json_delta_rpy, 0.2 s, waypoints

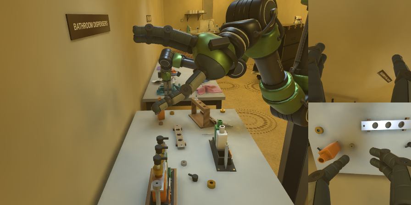R 528 -332 227, -1 0 -100, -16 99 0, 40, tips 0 -29 146, 12 28 147, -12 28 147. L 512 495 571, 96 28 -8, -25 64 -73, 126, tips 0 75 145, 12 -74 147, -12 -74 147. Base. Camera 465 862 653, 11 -92 -37, -99 -9 -7

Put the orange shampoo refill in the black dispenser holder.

{"right": {"position": {"x": 59.4, "y": -100.6, "z": -8.0}, "rotation": {"roll": 0.1, "pitch": -0.7, "yaw": -29.3}, "grip": 0.31, "thumb": {"thumb_x": 0.0, "thumb_y": -0.1, "thumb_z": 0.0}, "index": {"index_x": 0.0, "index_y": -0.8, "index_z": -0.1}, "middle": {"middle_x": 0.0, "middle_y": 0.1, "middle_z": -0.1}}, "left": {"position": {"x": -0.7, "y": -0.6, "z": 0.4}, "rotation": {"roll": 0.0, "pitch": 0.1, "yaw": 0.0}}, "base": {"forward": -0.4, "left": 0.0, "turn_left": 0.0}}
